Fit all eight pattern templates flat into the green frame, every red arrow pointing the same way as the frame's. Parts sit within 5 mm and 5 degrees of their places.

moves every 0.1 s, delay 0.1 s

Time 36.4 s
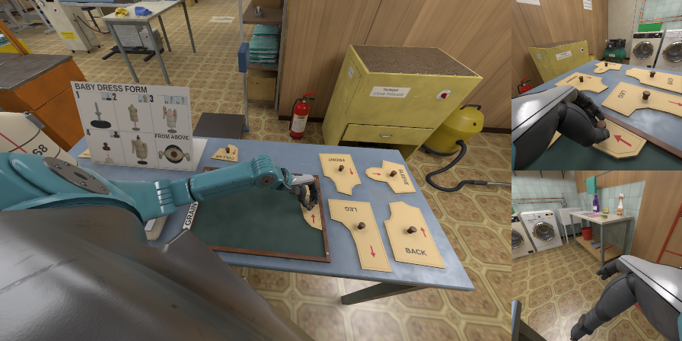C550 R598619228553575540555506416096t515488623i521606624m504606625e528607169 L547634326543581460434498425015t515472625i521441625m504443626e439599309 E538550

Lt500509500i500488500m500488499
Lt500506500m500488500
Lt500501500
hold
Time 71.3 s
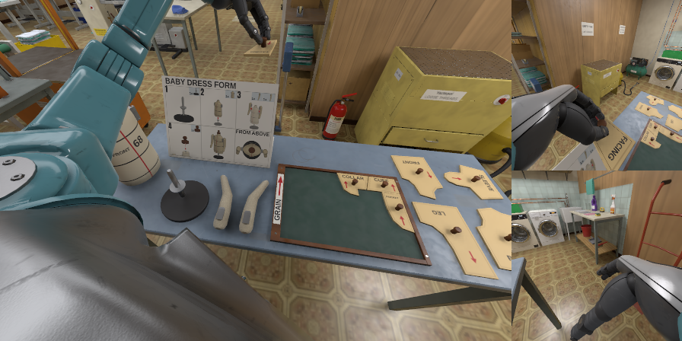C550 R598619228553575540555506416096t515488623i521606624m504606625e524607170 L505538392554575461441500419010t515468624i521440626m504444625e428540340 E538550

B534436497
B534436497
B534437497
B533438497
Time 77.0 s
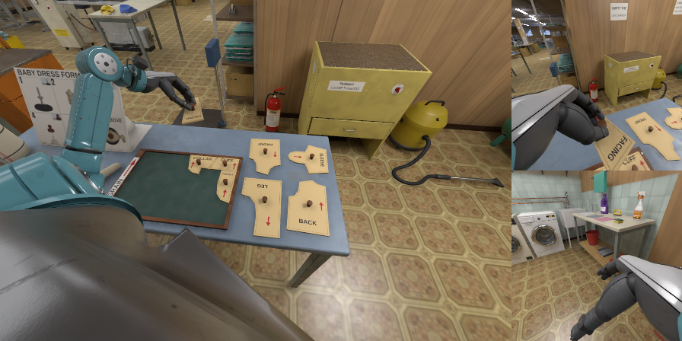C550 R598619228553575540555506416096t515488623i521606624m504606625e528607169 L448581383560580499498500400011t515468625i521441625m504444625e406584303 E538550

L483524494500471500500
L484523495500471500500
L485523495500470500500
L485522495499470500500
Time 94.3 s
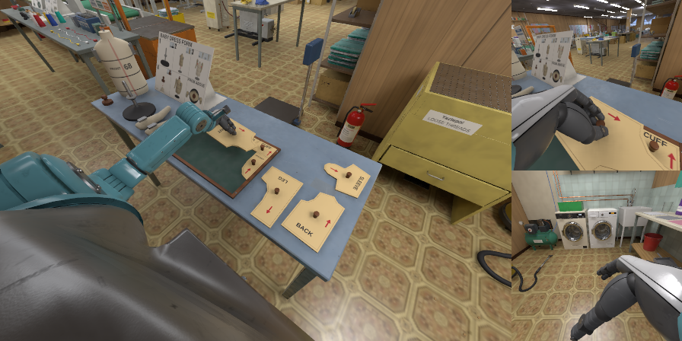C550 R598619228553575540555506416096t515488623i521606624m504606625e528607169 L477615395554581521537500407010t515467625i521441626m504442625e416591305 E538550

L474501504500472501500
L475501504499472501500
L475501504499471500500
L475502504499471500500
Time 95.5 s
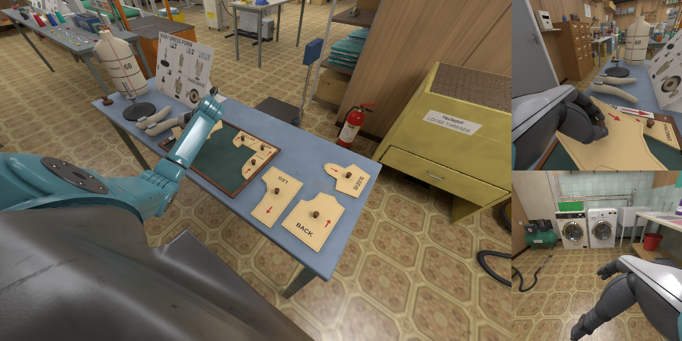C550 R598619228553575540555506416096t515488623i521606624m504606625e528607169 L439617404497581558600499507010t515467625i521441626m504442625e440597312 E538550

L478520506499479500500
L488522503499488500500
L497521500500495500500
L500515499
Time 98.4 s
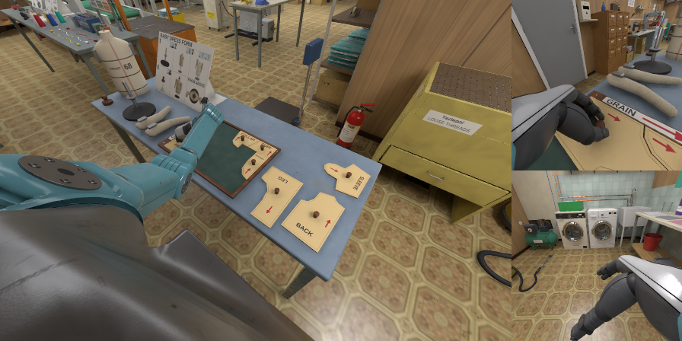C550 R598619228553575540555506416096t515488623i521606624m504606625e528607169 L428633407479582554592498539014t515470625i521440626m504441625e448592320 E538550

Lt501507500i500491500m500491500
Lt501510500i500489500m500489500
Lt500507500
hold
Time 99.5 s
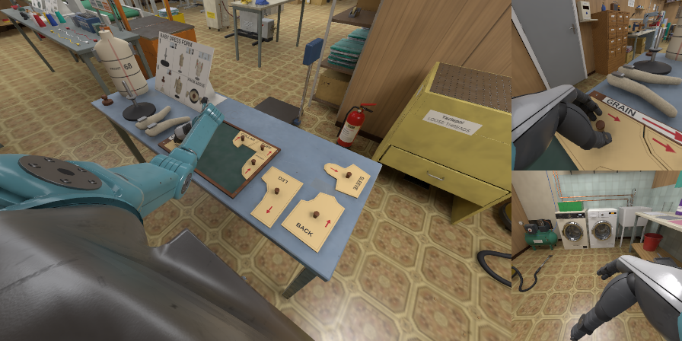C550 R598619228553575540555506416096t515488623i521606624m504606625e528607169 L428633407479582554592498539036t515479625i521428626m504428625e448592320 E538550

L500496500
L500491500
L500484500
L506476498500503500500
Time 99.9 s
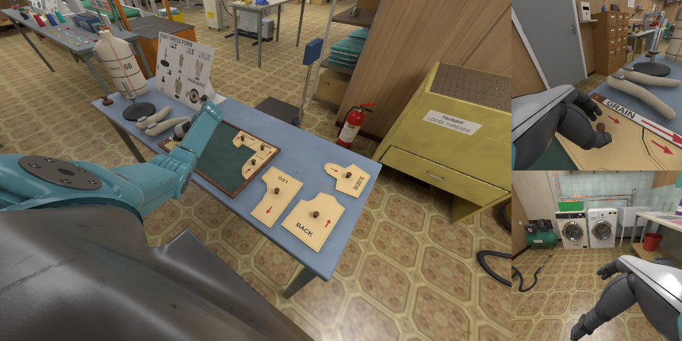C550 R598619228553575540555506416096t515488623i521606624m504606625e528607169 L428630407479582554592498539036t515479625i521428626m504428625e448592320 E538550

L517470494500507501500
L531472490500511501500
L543480486501514501500e501512487
L549489484501516501500e502513485
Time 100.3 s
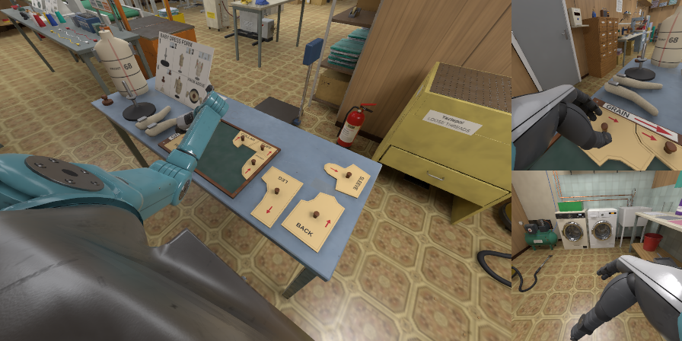C550 R598619228553575540555506416096t515488623i521606624m504606625e528607169 L438618404485581556596499527036t515479625i521428626m504428625e447594317 E538550

L551495483501518501500
L551498483501519500500
L550500484501519500500
L549500484501520500500
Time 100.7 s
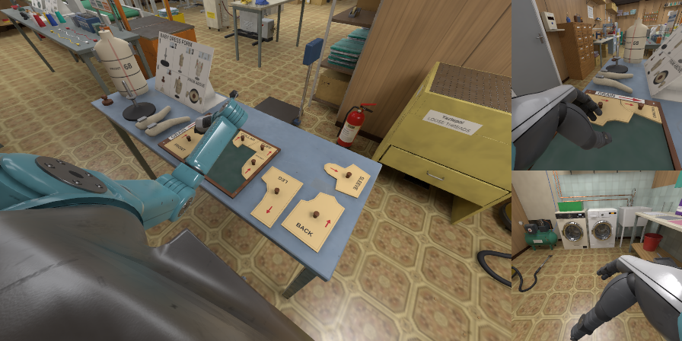C550 R598619228553575540554506416096t515488623i521606624m504606625e528607169 L460616396500580560600499500036t515479625i521428626m504428625e449600310 E538550

L549500484501520500500e502507490
L549501485501520500500e501505492
L547501486501521500500
L547500486501522499500
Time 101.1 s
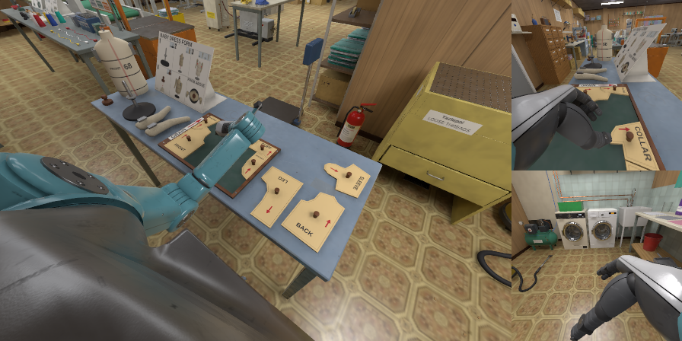C550 R598619228553575540554506416096t515488623i521606624m504606625e528607169 L482616390518579558596500471036t515479625i521428626m504428625e450603305 E538550

L547500485501522499500
L547501485501522499500e502502496
L546500486501521499500e501501498
L546500487501522499500e503500500
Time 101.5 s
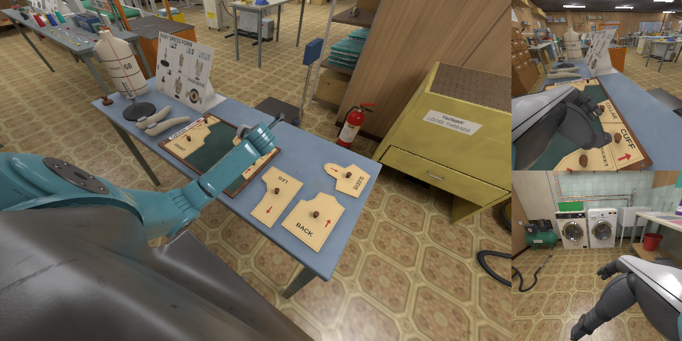C550 R598619228553575540555506416096t515488623i521606624m504606625e528607169 L504616383536578550581500441036t515479625i521428626m504428625e452605302 E538550

L547500486501522498500e504500500
L547500486501522498500e506499502
L547500487501521498500e508498504
L547500487501521498500e510497505
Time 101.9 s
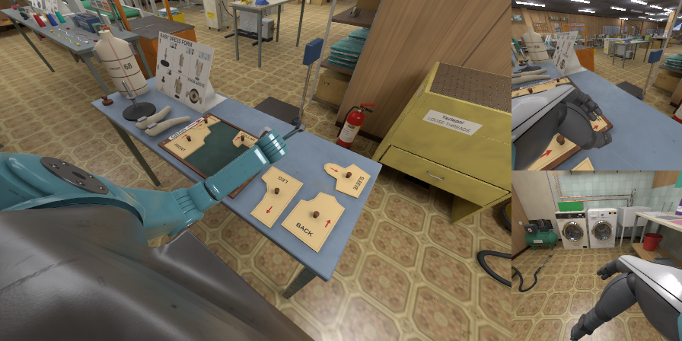C550 R598619228553575540555506416096t515488623i521606624m504606625e528607169 L525616376552577537558500418036t515479625i521428626m504428625e454604303 E538550

L548500486500521499500e512496506
L549500486500521499500e514494507
L549500487500521498500e516493508
L550500486500520498500e519492508
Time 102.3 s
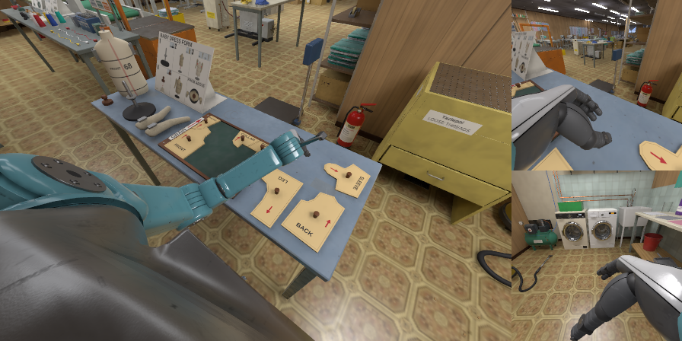C550 R598619228553575540555506416096t515488623i521606624m504606625e528607169 L547616370562576519530500404036t515479625i521428626m504428625e460603306 E538550

L551501486500519498500e522491508
L552503486500518498500e524488509
L552506486500518498500e524483514
L549510487500516499500e525483512
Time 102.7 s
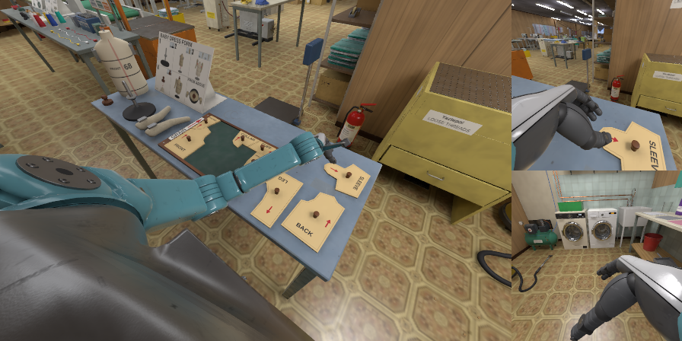C550 R598619228553575540554506416096t515488623i521606624m504606625e528607169 L570617362567574501501500400036t515479625i521428626m504428625e470598309 E538550

L542516489500513499500e527486505
L531520492500510499500
L517521496500507499500
L506518499500504500500
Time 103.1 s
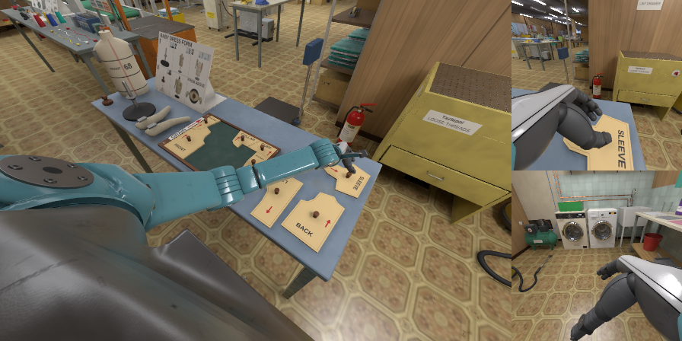C550 R598619228553575540555506416096t515488623i521606624m504606625e528607169 L586624357567573488483500402036t515479625i521428626m504428625e480592312 E538550

L501512500
L500506500
hold
hold
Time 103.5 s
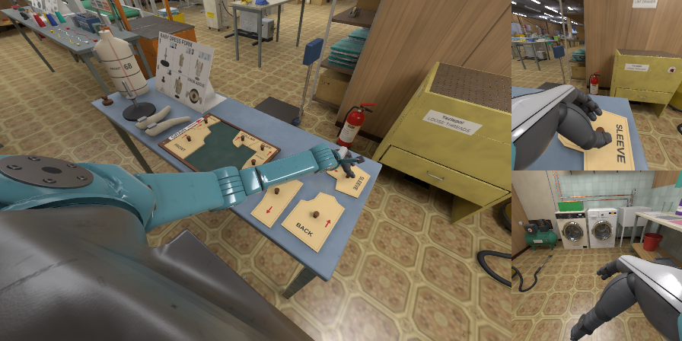C550 R598619228553575540555506416096t515488623i521606624m504606625e528607169 L587628357567573487480500402036t515479625i521428626m504428625e482592311 E538550

hold
L500506500500500499500t500492500i500506500m501505500
L499512500
L499514500t500492500i500506500m500505500
L500511501t500494500i500506500m500505500
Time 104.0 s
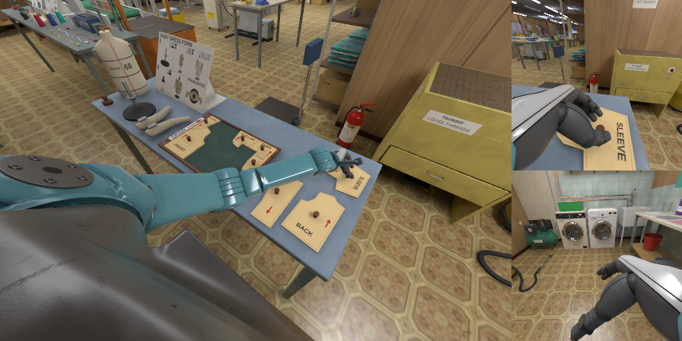C550 R598619228553575540555506416096t515488623i521606624m504606625e528607169 L587631357567573487480500402027t515474625i521432626m504432625e482593310 E538550

L500508501t500495500i500506500m500505500
L500505500t500494500i500506500m500505500
L500502500t500499500i500506500m500505500
L500500500499500500500t500500499m500505500
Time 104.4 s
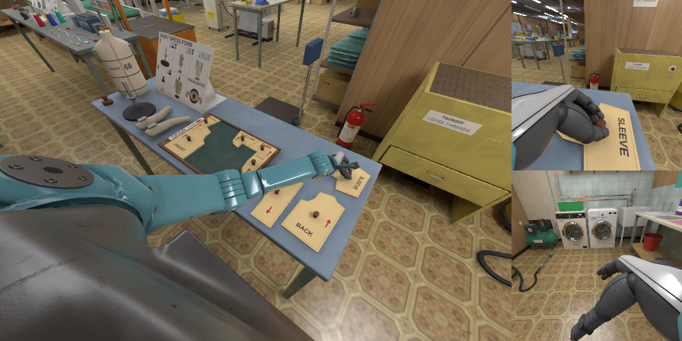C550 R598619228553575540555506416096t515488623i521606624m504606625e528607169 L587635357567573487480501402015t515468625i521438626m504437625e483593310 E538550

L500501500i500501499m500505500
Lm500506500
Lm500505500
Lt500497499i500503499m500500499
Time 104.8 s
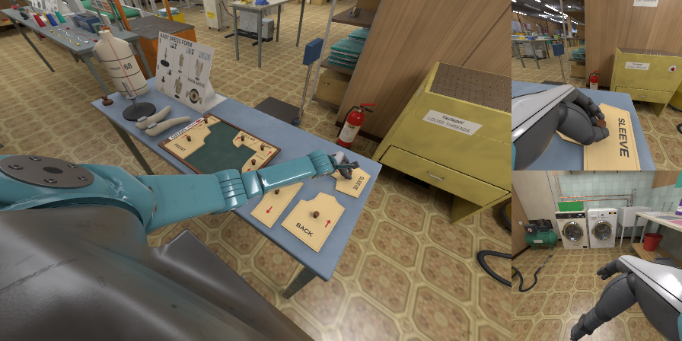C550 R598619228553575540555506416096t515488623i521606624m504606625e528607169 L587635358567573486480500402013t515469625i521440626m504442626e483593310 E538550

Lt501492498i500505499m500500499
hold
L500499500t500494499
L500497500
L500493500t500496499i499503499
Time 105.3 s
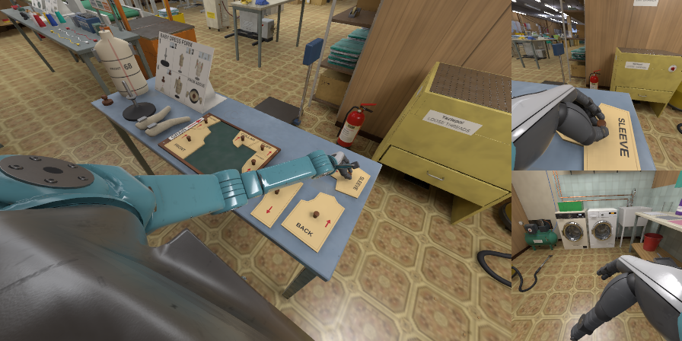C550 R598619228553575540555506416096t515488623i521606624m504606625e528607169 L586635357567573486480500402011t515468624i522441625m504443625e483593310 E538550

L500488500
L500486500t501496499
L500485501
L500488501
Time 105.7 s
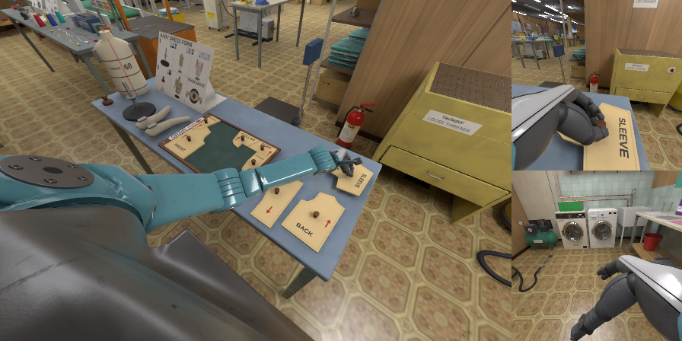C550 R598619228553575540555506416096t515488623i521606624m504606625e528607169 L586630357567573486480500402012t515468624i521441625m504443625e482593310 E538550

L500493500t501495499i500504499
Lt501494499m500502499
L500499500
hold
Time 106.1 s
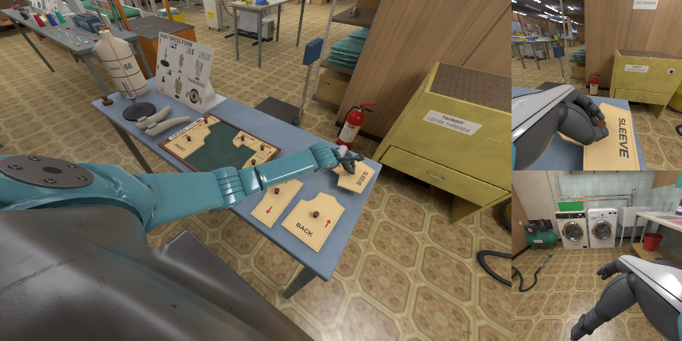C550 R598619228553575540555506416096t515488623i521606624m504606625e528607169 L586627357567573486480500402011t515468624i521441625m504443625e482592311 E538550

hold
L499491500500499500500
L496481502500497500500
L483475508501494500500e485502506
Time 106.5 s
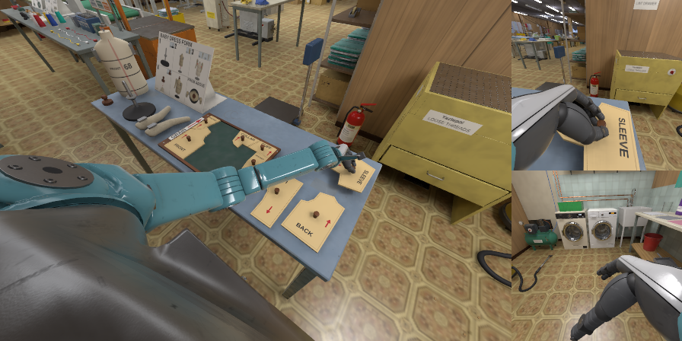C550 R598619228553575540555506416096t515488623i521606624m504606625e528607169 L586624358568573487482500402011t515468625i521441626m504443625e481592311 E538550

L468475514501490500500e475505507
L456481520501486500500e470509504
L450489523501484499500e468510500
L448495524502483499500e469510497
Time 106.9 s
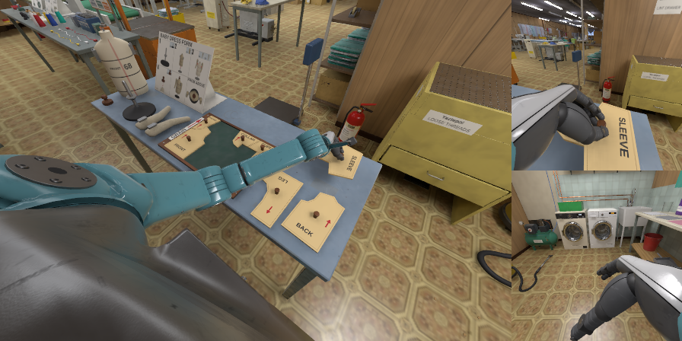C550 R598619228553575540555506416096t515488623i521606624m504606625e528607169 L571615365569573500498501400011t515468625i521441626m504443625e472594313 E538550

L448498524502482500500e472509495
L449500523501481500500e476509494
L451500523501480500500e480507494
L451501523501480500500e483505495
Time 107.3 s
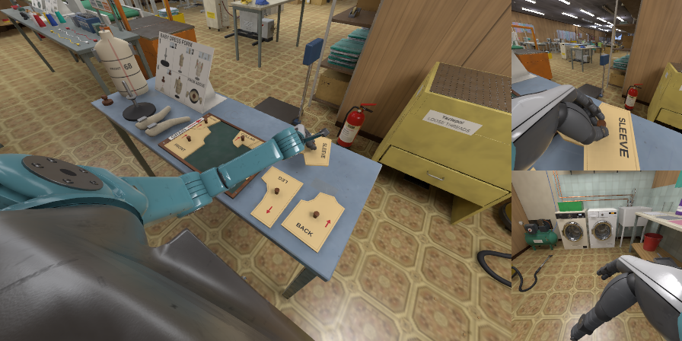C550 R598619228553575540555506416096t515488623i521606624m504606625e528607169 L549614376567572520526503403011t515468625i521441626m504443625e460599312 E538550

L451501523501479500500e485504495
L451501523500479501500e488503496
L452501523500479501500e491502498
L452500523500479500500e492501499
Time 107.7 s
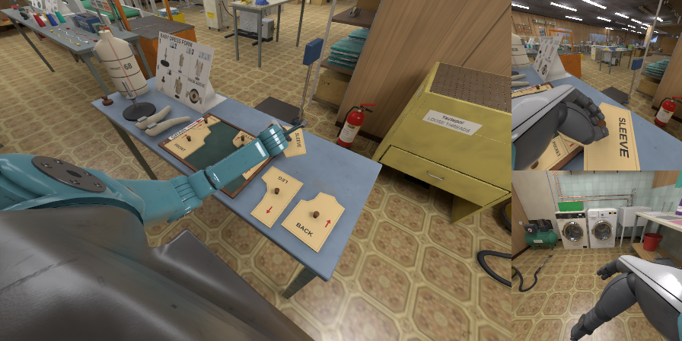C550 R598619228553575540555506416096t515488623i521606624m504606625e528607169 L527614386557572540554504416011t515468625i521441626m504443625e453600310 E538550

L452500523500479500500e494499500
L452500523500479500500i500505498m500501500e496498502
L453501523500479501500e497497504
L452501524500480501500e497496506
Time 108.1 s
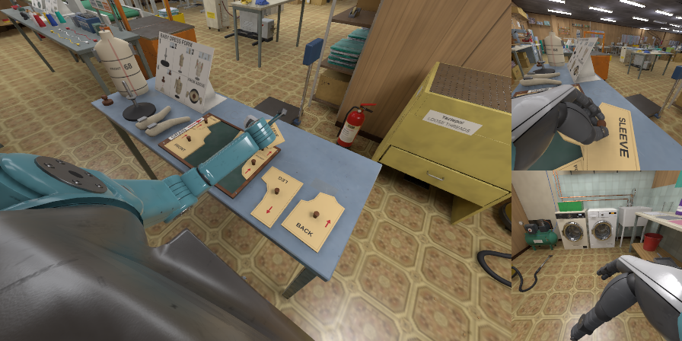C550 R598619228553575540555506416096t515488623i521606624m504606625e528607169 L505614397542572556577504436011t515468625i521441625m504443625e450600310 E538550

L452499524500480500500e498495508
L451500524500481500500e498493509
L451501525500482501500e498492510
L450503525500482501500e498490511
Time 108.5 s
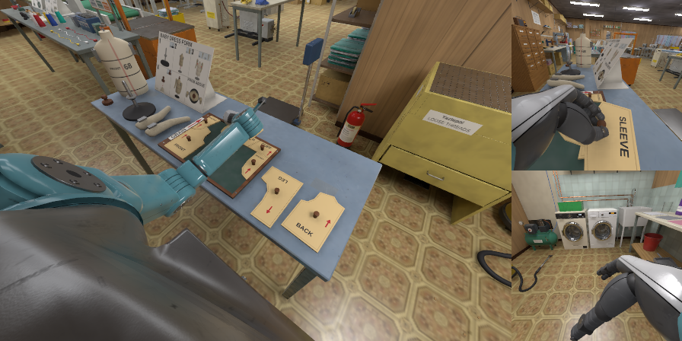C550 R598619228553575540555506416096t515488623i521606624m504606625e528607169 L483614408524572565592504461011t515468625i522441625m504443625e449598313 E538550

L451508524500483500500e498490511
L457514522501486500500
L465521518500489500500
L480523510500494500500
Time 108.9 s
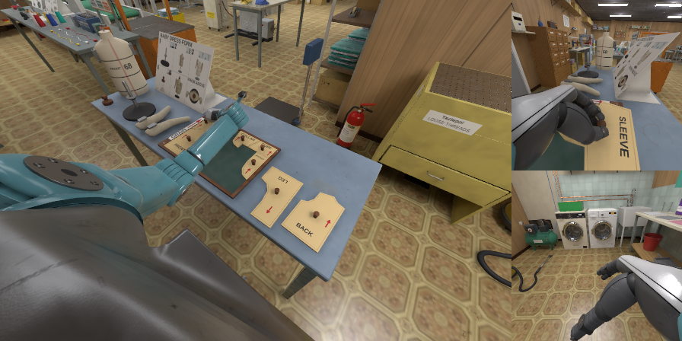C550 R598619228553575540555506416096t515488623i521606624m504606625e528607169 L463619418509572569599504483011t515468625i522441625m504443625e448594317 E538550

L493522503
L500516499500499501500
L501509499
L501504500
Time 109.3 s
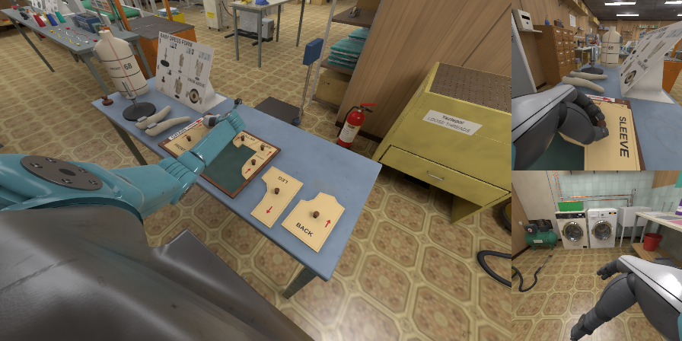C550 R598619228553575540555506416096t515488623i521606624m504606625e528607169 L459627420505572569599505488011t515468625i522441625m504443625e450593318 E538550

hold
hold
L501502501496500498500
L502504501493500496500
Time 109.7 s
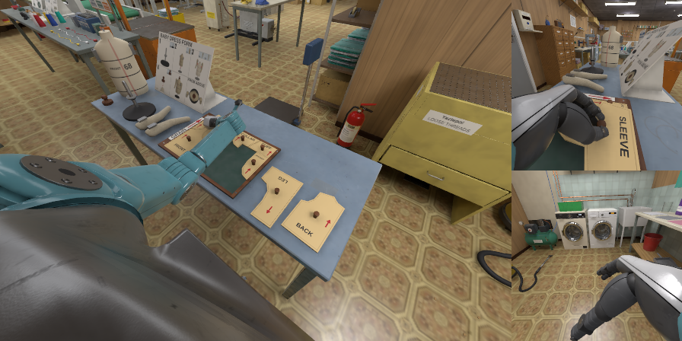C550 R598619228553575540555506416096t515488623i521606624m504606625e528607169 L459628420505572569599504488011t515468625i522441625m504443625e450593318 E538550

L501503501
L500502501
L500503500499500500500
L500504500t502494498i499504499
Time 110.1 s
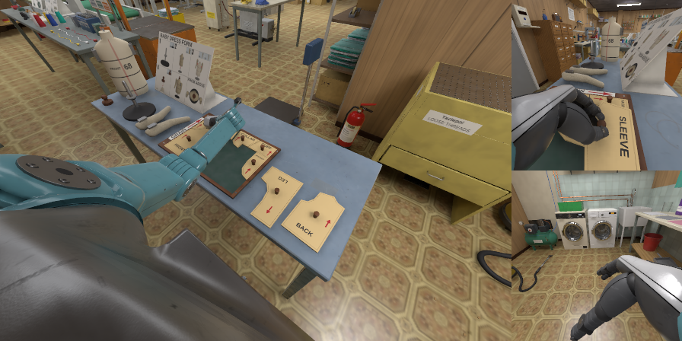C550 R598619228553575540555506416096t515488623i521606624m504606625e528607169 L460630420508576565599501488011t515468625i522441625m504443625e452592320 E538550

L500504500
L501503500
L502502499
L503501499
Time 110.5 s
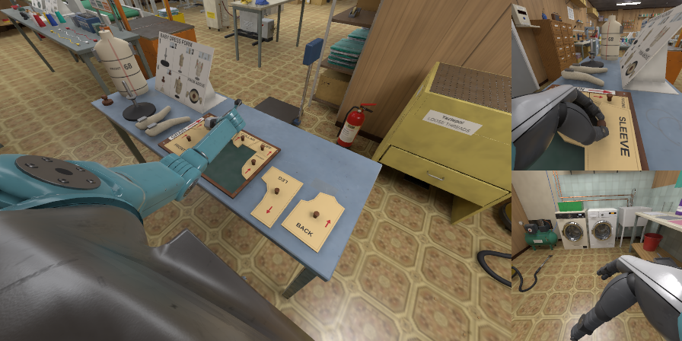C550 R598619228553575540555506416096t515488623i521606624m504606625e528607169 L460631420508576564599500488011t515468624i521441625m504443625e452592320 E538550

L501502500499500498500
L499502501498500496500
L498502501497500496500
L499502501497500497500
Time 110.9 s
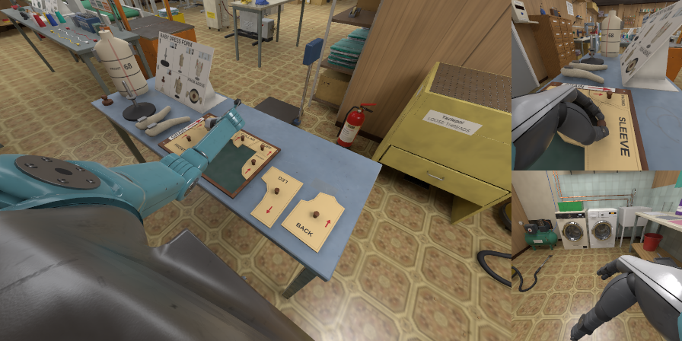C550 R598619228553575540555506416096t515488623i521606624m504606625e528607169 L461632420511577562599496488011t515468624i521441625m504443625e453592320 E538550

L499502502498500498500
L499501503
L499502502
L500502501
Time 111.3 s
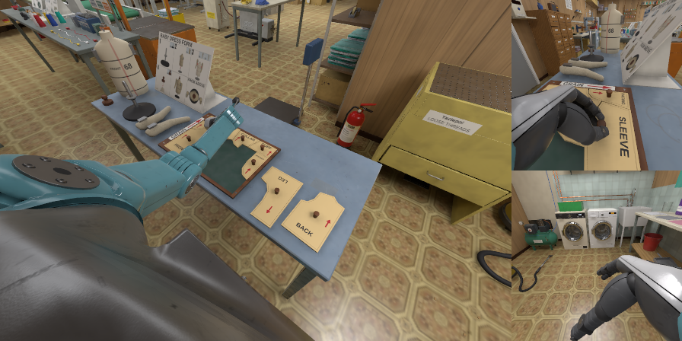C550 R598619228553575540555506416096t515488623i521606624m504606625e528607169 L460633421512579560599494488011t515468624i521441625m504443625e453591321 E538550

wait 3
Lt500496499i500504499m500501500
Lt500499500i500501500m500501500
Lt500501500i500499500m500499500
Lt500501500i500499500m500499500
Lt500502500i500498500m500498500
Lt500503500i500498500m500497500
Lt500506500i500494500m500492500
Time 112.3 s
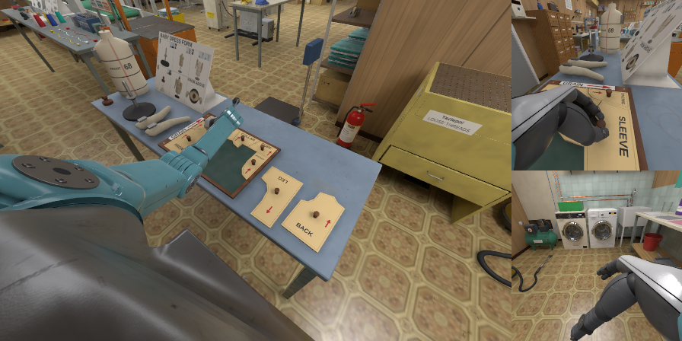C550 R598619228553575540555506416096t515488623i521606624m504606625e528607169 L460633421512579561599494488015t515469624i521439626m504441626e453591321 E538550

Lt500510500i500489500m500487500
Lt500507500
hold
hold
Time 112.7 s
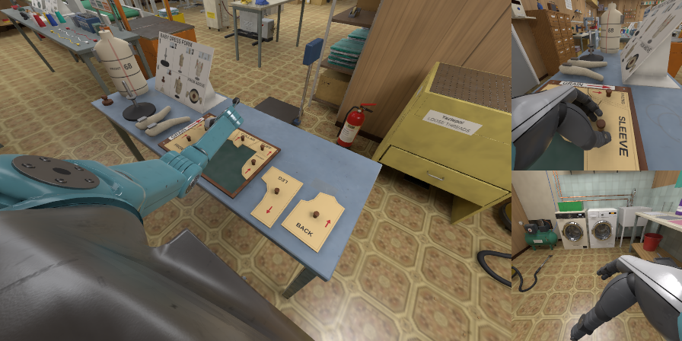C550 R598619228553575540555506416096t515488623i521606624m504606625e528607169 L460633421512579561599494488034t515478624i521429626m504429626e453591321 E538550

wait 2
L499499500
hold
L500497500
L501494500
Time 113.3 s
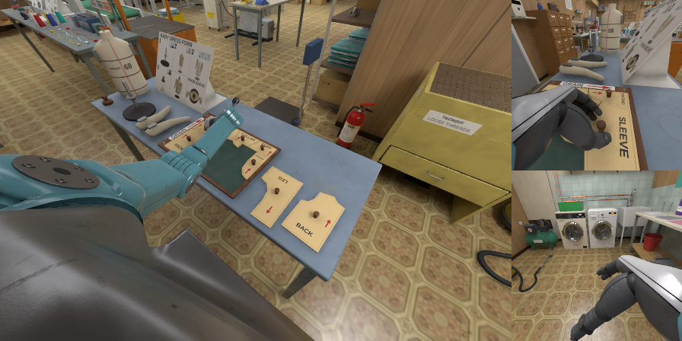C550 R598619228553575540555506416096t515488623i521606624m504606625e528607169 L460633421512579561599494488036t515479624i521427626m504428626e453591321 E538550

L500487500
L501481499
L508473491500504500500e488504496
L516469481501509500500
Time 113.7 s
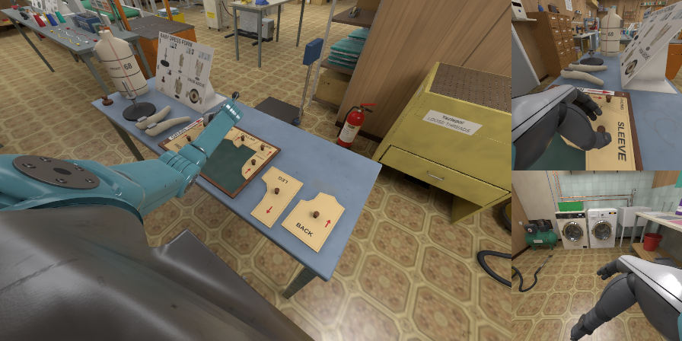C550 R598619228553575540555506416096t515488623i521606624m504606625e528607169 L461626420513579561599494487036t515478624i521427626m504428626e452590321 E538550

L525474469501512501500
L532483461502514502500
L535492458502515502500e487517476
L535497458502516502500e486514477
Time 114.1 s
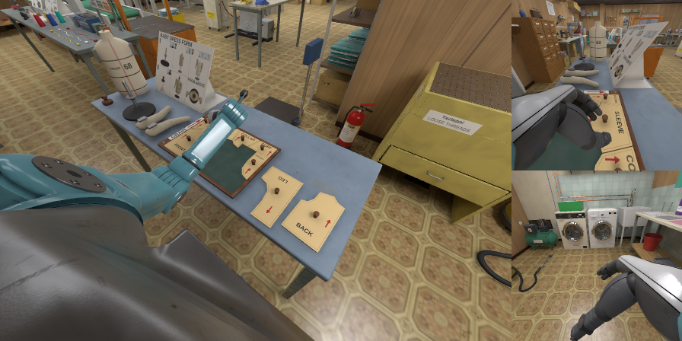C550 R598619228553575540555506416096t515488623i521606624m504606625e528607169 L473616406522577559595497469036t515478624i521427626m504427626e445596314 E538550

L535500458502517501500e487512478
L535501458502518501500e488511479
L535501458501519500500e489509481
L535501459501519500500e490507483
